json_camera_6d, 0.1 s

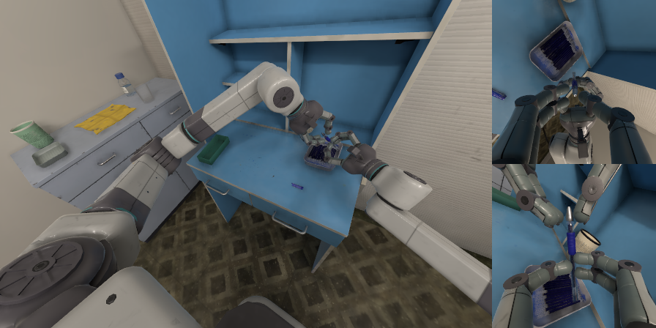R 288 -77 570, -37 -58 73, 60 -75 -28, 1, tips 0 -11 129, 12 8 130, -12 8 130. L 239 -91 520, 72 31 62, 63 -67 -39, 13, tips 0 15 145, 12 -15 147, -12 -14 147. Camera 535, -15 -66 -74
{"right": {"position": [0.288, -0.077, 0.570], "rotation": [-0.707, -0.333, -0.624, 0.602, -0.746, -0.284], "gripper": 0.001, "thumb": [0.000, -0.011, 0.129], "index": [0.012, 0.008, 0.130], "middle": [-0.012, 0.008, 0.130]}, "left": {"position": [0.239, -0.091, 0.520], "rotation": [-0.294, -0.671, 0.681, 0.631, -0.671, -0.390], "gripper": 0.013, "thumb": [0.000, 0.015, 0.145], "index": [0.012, -0.015, 0.147], "middle": [-0.012, -0.014, 0.147]}}

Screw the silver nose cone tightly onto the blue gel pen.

{"right": {"position": [0.287, -0.077, 0.570], "rotation": [-0.707, -0.333, -0.624, 0.602, -0.746, -0.284], "gripper": 0.000, "thumb": [0.000, 0.004, 0.119], "index": [0.012, -0.006, 0.121], "middle": [-0.012, -0.006, 0.121]}, "left": {"position": [0.241, -0.093, 0.520], "rotation": [-0.549, -0.296, 0.782, 0.426, -0.904, -0.043], "gripper": 0.013, "thumb": [0.000, 0.016, 0.145], "index": [0.012, -0.015, 0.147], "middle": [-0.012, -0.014, 0.147]}}
